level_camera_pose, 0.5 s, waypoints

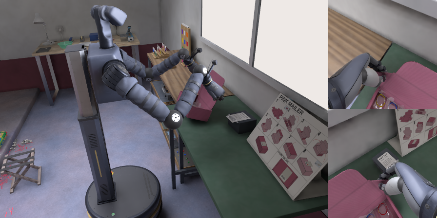R 275 645 1319, 14 78 61, 71 35 -61, 0, tips 13 42 123, 24 53 125, 7 56 127, -10 43 56, -22 42 51. L 226 647 1576, 34 78 -52, -45 -35 -82, 0, tips 11 -39 123, 23 -50 125, 2 -55 127, -10 -42 57, -22 -42 51. Base. Camera 1601, -3 47 88, 100 6 0
R569661580514578561571535439000t500500500i500500500m500500500r500500500l500500500 L557662644534578448455465418000t500500500i500500500m500500500r500500500l500500500 B500500500

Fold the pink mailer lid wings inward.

R565662583533571562548544424000t507509497i499496499m498486493 L555662640553571453482455412000t509489496i499502499m503515492r499498499
